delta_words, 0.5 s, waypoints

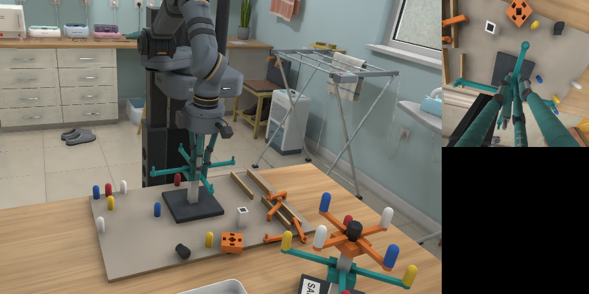R -16 497 882, -2 100 4, -11 4 -99, 18. Base. Camera 1467, 4 43 90, 100 -9 0

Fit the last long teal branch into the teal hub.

R down 2 ccw 1 close 9 B500499500
